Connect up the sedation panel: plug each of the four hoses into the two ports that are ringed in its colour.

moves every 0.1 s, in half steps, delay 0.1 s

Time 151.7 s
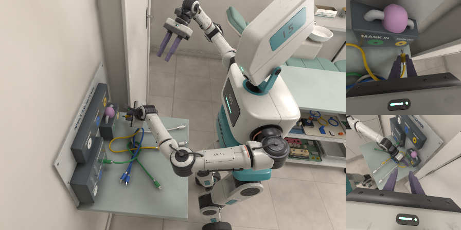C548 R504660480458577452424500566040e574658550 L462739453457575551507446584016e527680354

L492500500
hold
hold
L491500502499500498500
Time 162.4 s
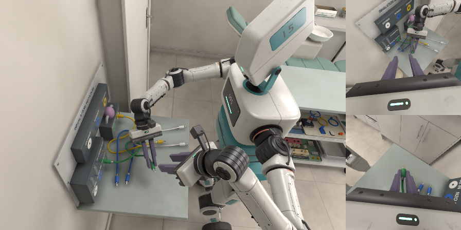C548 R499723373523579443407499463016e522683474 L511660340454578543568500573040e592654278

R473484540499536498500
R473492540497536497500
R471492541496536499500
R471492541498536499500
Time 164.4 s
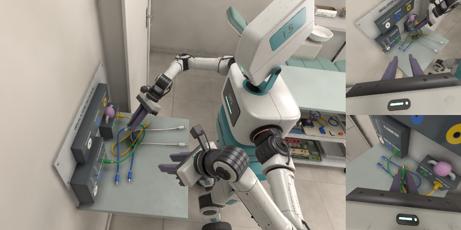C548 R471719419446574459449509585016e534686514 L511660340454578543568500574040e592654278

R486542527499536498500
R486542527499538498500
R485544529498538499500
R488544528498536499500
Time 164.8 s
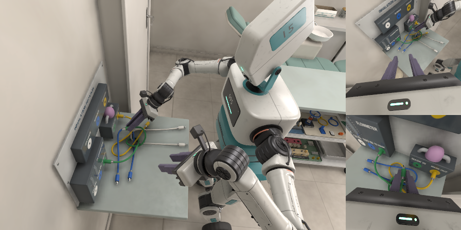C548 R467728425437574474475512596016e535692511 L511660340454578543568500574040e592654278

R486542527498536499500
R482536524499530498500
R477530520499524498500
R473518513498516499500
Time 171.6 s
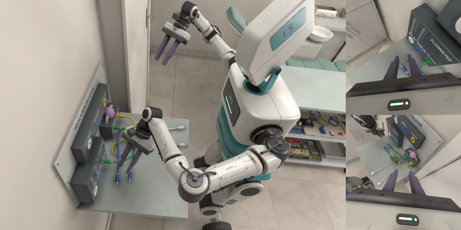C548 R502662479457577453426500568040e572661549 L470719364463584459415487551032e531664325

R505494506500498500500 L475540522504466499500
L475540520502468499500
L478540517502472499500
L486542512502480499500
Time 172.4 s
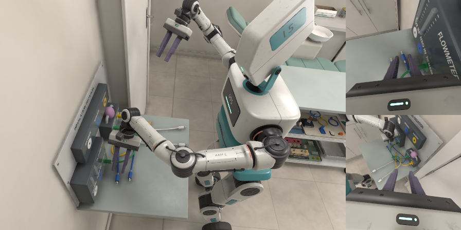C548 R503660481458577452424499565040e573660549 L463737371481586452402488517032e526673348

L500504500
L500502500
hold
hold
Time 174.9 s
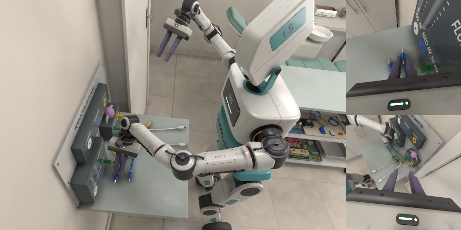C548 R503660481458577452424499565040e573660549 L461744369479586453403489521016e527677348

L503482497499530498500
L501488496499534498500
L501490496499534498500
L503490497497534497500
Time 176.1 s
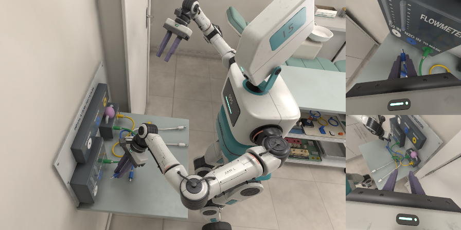C548 R503660481458577452424499565040e573660549 L463737367453585476446495584016e534670321

L503496497497536497500
L501500496497536497500
L497502495498536499500
L495504496498536499500
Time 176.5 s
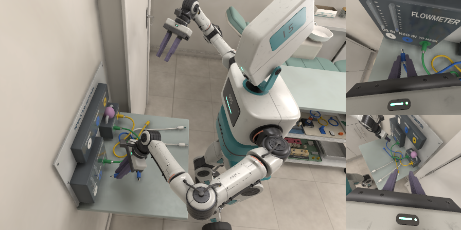C548 R503660481458577452424499565040e573660549 L464736366450585487471497596016e538668313

L494506498499534498500
L492506500499534498500
L486506498499530498500
L480506498498524499500
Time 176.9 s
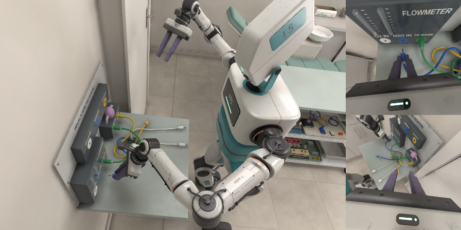C548 R503660481458577452424499565040e573660549 L462737365449586499496499600016e542668308

L475502501498516499500
L477500501
L483500501500502500500
L489500503500502500500
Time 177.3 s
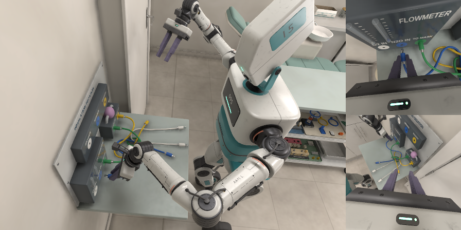C548 R503660481458577452424499565040e573660549 L457738365450586503506500600016e541668308

hold
hold
hold
L492500500
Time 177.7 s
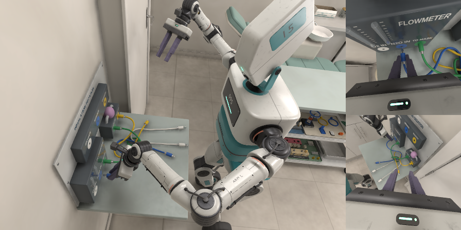C548 R503660481458577452424499565040e573660549 L456738366450586504506500600016e541668309

L484500499
L479500500499500502500
L479498502e493496510
L479498502501500502500e493496510
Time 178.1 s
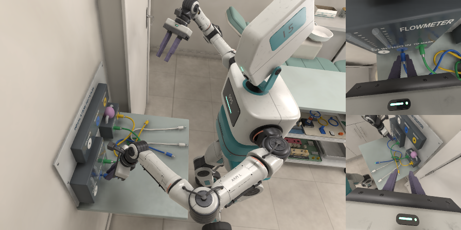C548 R503660481458577452424499565040e573660549 L452738366449586503506500600016e539668311

L475494501503500505500e493498508
L468490501502500509500
L466488500501500511500
L461486499502500513500
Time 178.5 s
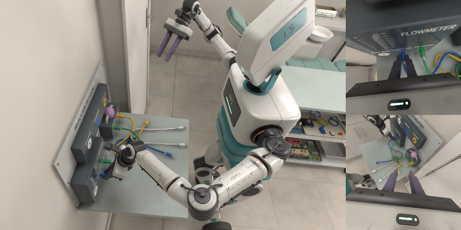C548 R504660480458577452424499565040e572660549 L450738366449586504506499600016e538668313

L454484499
L454482499502500515500
L463484499
L473488500499500510500
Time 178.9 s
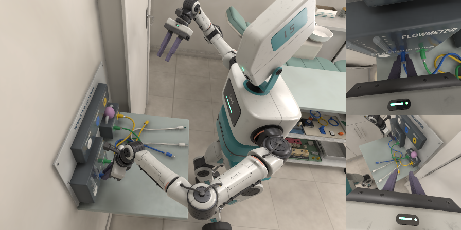C548 R504660480458577452424499565040e572660549 L449738366449586504506498600016e538668313

L484492499498500506500
L498496501498500501500
L508502502498502499500
L510502503499502498500
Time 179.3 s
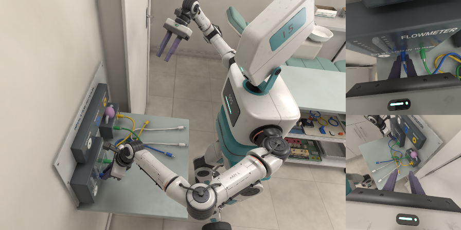C548 R503660481458577452424499565040e572660549 L449738366449586503506500600016e537668313

L510502503
hold
hold
L502498501500500500500
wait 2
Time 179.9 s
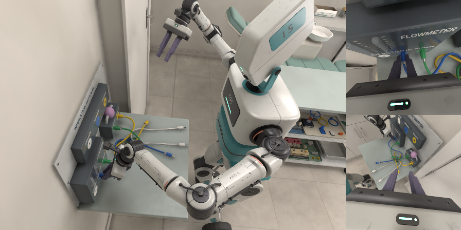C548 R503661481458577452424499565040e572660549 L449738366449586503506500600016e538668313

hold
L500500500
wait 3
L500500500500500500524
hold
hold
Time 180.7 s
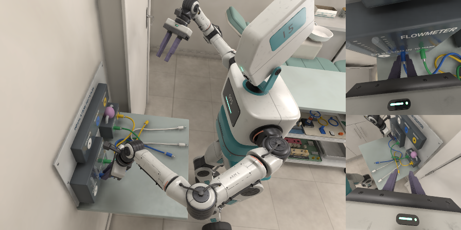C548 R503660481458577452424499565040e572660549 L449738366449586503506500600016e537668313

hold
hold
hold
L502498501
L508496500501500498500
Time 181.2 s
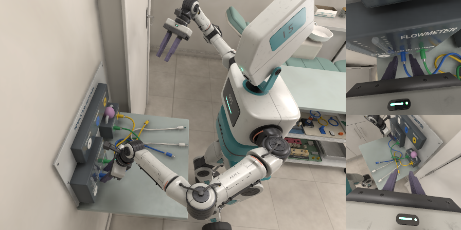C548 R503660481458577452424499565040e572660549 L449738366449586503506500600040e537668313

L516490501
L523478501501502498500
L526468504501506498500
L531468514500512500500
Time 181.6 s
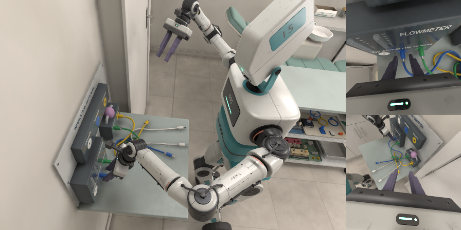C548 R503660481458577452424499565040e572660549 L452736366450587503506500600040e539666311

L535474523500520500500
L536486534500528500500
L536496542501534498500
L537502544501538498500
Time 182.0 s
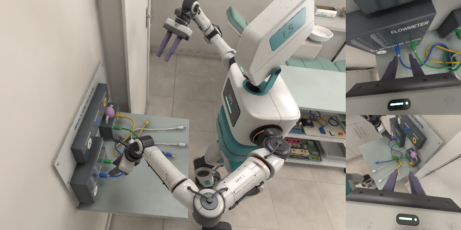C548 R503660481458577452424499565040e572660549 L459730371451586511521500598040e542664307

L537502544502538501500
L537502544502538501500
L537500544502538499500
L537500544502536499500
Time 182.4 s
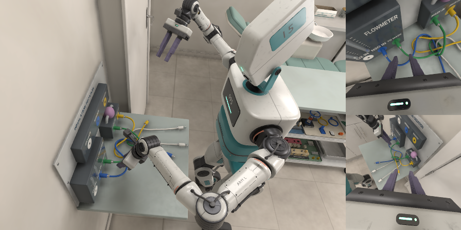C548 R503660481458577452424499565040e572660549 L467730381456586525548499588040e543665305

L539500543502536501500
L539502543502538501500e500500500
L539502543500538500500e497498503
L539500543500538500500e493504508
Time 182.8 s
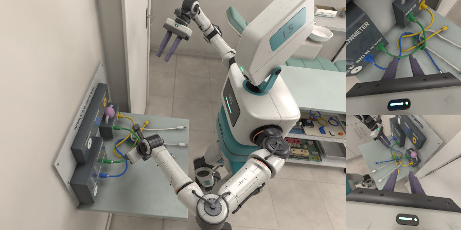C548 R503660481458577452424499565040e573660549 L476730390465586537571498571040e544666305

L539500543502536499500e493504508
L540502541502536499500
L540502541502538501500
L540502541500538500500
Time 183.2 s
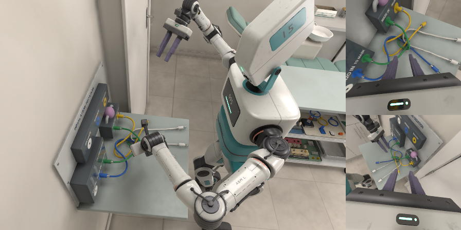C548 R503660481458577452424499565040e572660549 L485730400477586546588498548040e542666306

L538500541500538500500
L540500541502538499500
L540502539502536499500
L540502539502536501500
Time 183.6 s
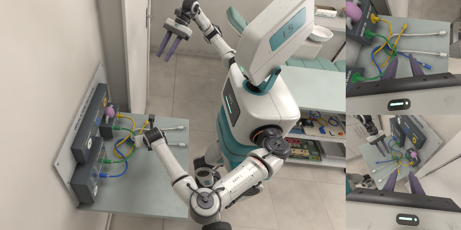C548 R503660481458577452424499565040e572660549 L494731409491585552598498520040e539668310

L540502539500538500500
L540502539500538500500
L540502539502536501500
L541502537502536501500
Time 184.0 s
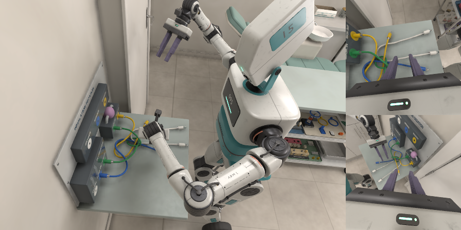C548 R503660481458577452424499565040e572660549 L503731418506585552600498492040e536671317

L539504537502538501500
L539502537500538500500
L541502537500536500500
L539502537502536501500
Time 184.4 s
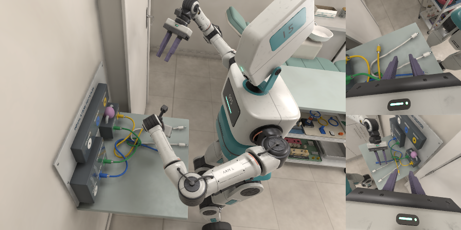C548 R503660481458577452424499565040e572660549 L512732426521584549593498463040e532673326

L540502535502536499500
L540502535500538500500
L540504535500538500500
L540504535502536501500
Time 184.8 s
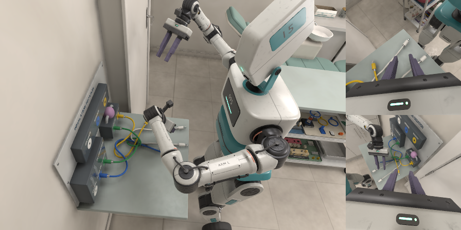C548 R503660480458577452424499565040e572660549 L520732434534584542579499439040e528674337

L538504534502536501500
L538502534502536501500
L536504534500536500500
L531510528500532500500
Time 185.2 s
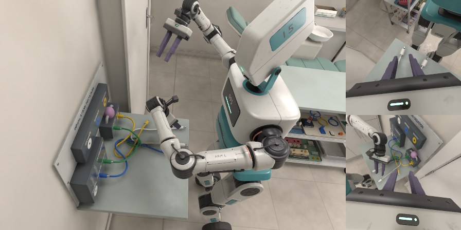C548 R503660481458577452424499565040e572660549 L529733441545584532559499419040e527675350

L527516523502526501500
L516524515502516501500
L508526507500508500500
L503520503
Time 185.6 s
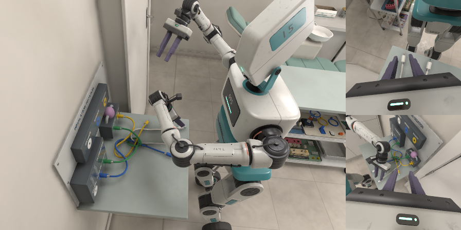C548 R503660481458577452424499565040e572660549 L535736447550583523541500409040e527677361

L500512500
hold
hold
L500502500
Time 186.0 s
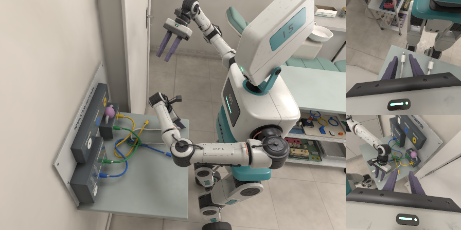C548 R503660481458577452424499565040e572660549 L535739447551583522540500408040e527678362

L501512502
L501524504500498500500
L501536504
L501542502
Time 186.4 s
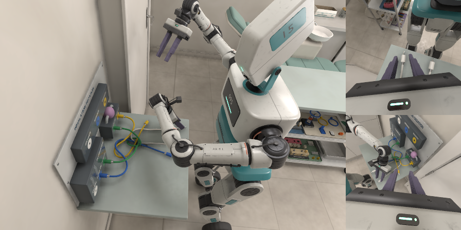C548 R503660481458577452424499565040e572660549 L535742447551583522541500409040e528680362

L502532501502500499500
L502518501
L500508500
L500504500
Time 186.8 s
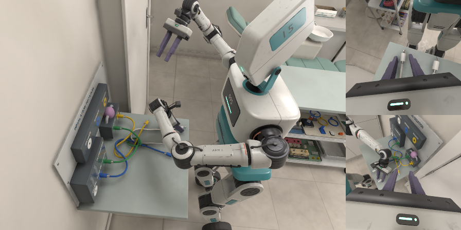C548 R503660481458577452424499565040e572660549 L536749448551583523541500409040e529684363

hold
L500500500498500499460
hold
hold
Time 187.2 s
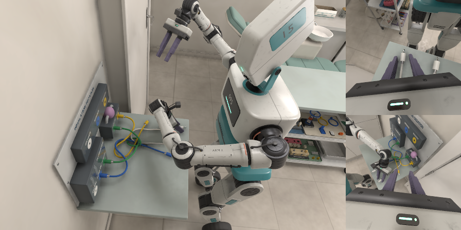C548 R503660481458577452424499565040e572660549 L536749448551583523541500409040e529684363

hold
hold
hold
hold
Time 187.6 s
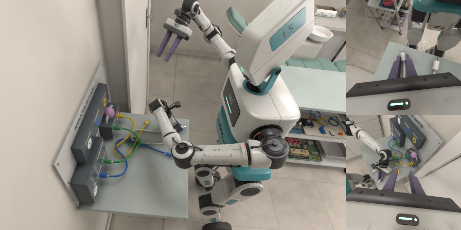C548 R503660481458577452424499565040e572660549 L536749448551583523541500409017e529684363

hold
L500496500
L500488500
L495470494499496502500
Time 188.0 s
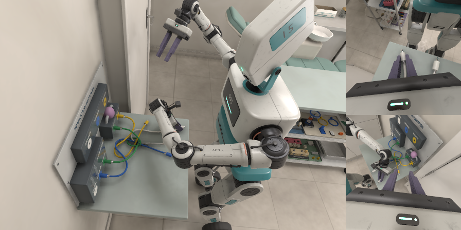C548 R503660481458577452424499565040e572660549 L536749448551583523541500409017e529684363

L491454489500492500500
L480438477502484501500
L473428465500478500500e490458436
L465424456500472500500
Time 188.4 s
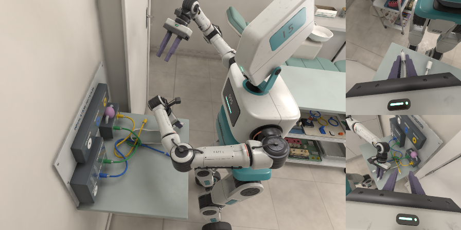C548 R503660481458577452424499565040e573660549 L533737444548583528549501413017e527679357

L462428451500470500500
L460440451500468500500
L460456451500466500500
L460474453500464500500
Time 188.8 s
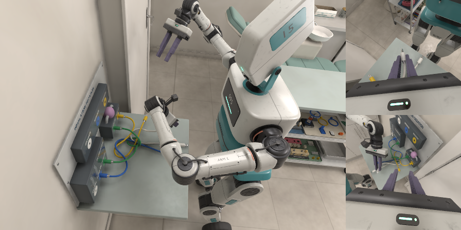C548 R503660481458577452424499565040e573660549 L524723433540583538568501427017e527671341

L460486453498464499500
L460492453498464499500
L460496453499462502500
L460496453499462502500
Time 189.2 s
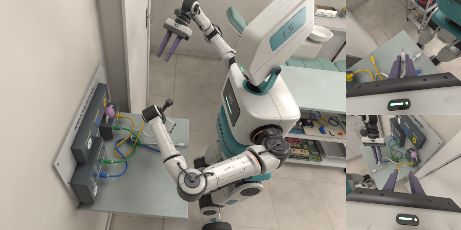C548 R503660481458577452424499565040e573660549 L515720423528584548586501449016e531668326

L460494451499462502500
L460494451499462502500
L459494450499462502500
L459494450500464500500
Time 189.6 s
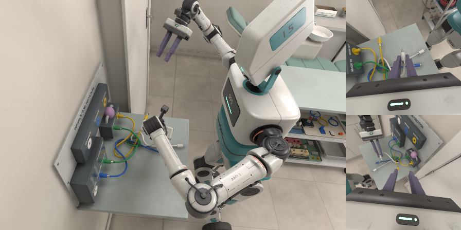C548 R503660481458577452424499565040e573660549 L507719412511584553597502476016e537667313

L459496450498464501500
L460494451498462501500
L461494449498462501500
L460494446499462502500e528486469
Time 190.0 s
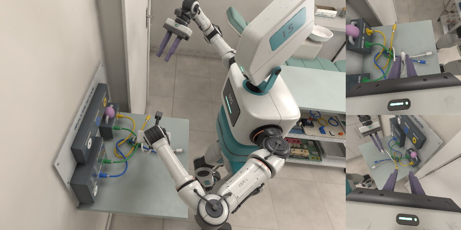C548 R503660481458577452424499565040e573660549 L498717401496584554600502504016e544665305

L460496446499462502500e528484471
L460496446499462502500
L460494446498462501500
L460494446498462499500
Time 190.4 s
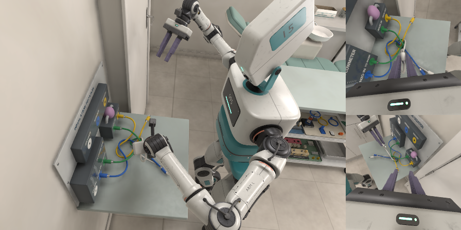C548 R503661481458577452424499565040e573660549 L489716389479584551594503533016e550663298

L460494444498462501500
L460494444498462501500
L462496445498464501500
L462504447498464501500
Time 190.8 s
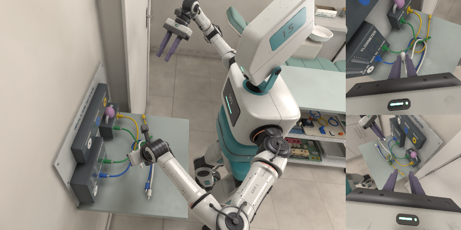C548 R503660481458577452424499565040e573660549 L480715378465584542581504559016e554661294

L465512450499464502500
L468522453499462502500
L472532454498462501500
L473540457498464501500
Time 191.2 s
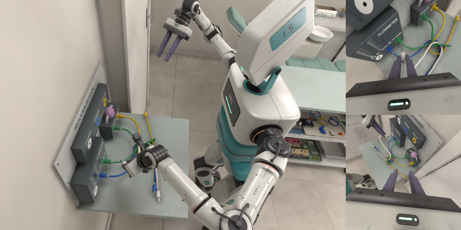C548 R503660481458577452424499565040e573660549 L472718367454583531561504579016e556662293

L473542458498464501500e498508501
L475542459498464499500e492506506
L475542459500464500500
L475544457499464502500
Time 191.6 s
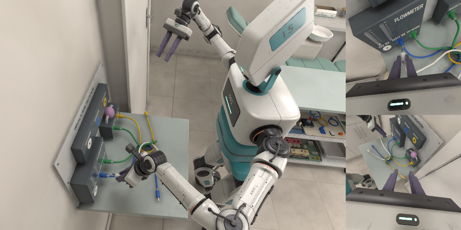C548 R503660481458577452424499565040e572660549 L466728358447583517537505593016e555664293

L475542459498464501500
L473536465498468501500
L469530470498474501500
L468520480500484500500
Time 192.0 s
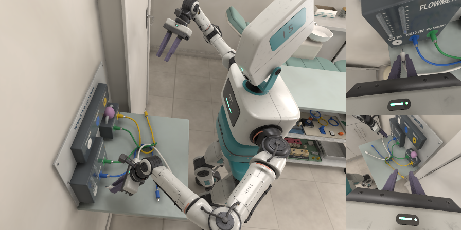C548 R503660481458577452424499565040e572660549 L461736350444583502511505599016e552668296

L471510491500494500500
L480502496
L488500498498500501500
hold
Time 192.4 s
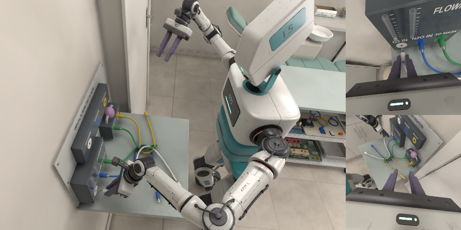C548 R503660481458577452424499565040e572660549 L455739348444583499506505600016e549670300

hold
hold
L492500500502502501500
L484500499
L479498500
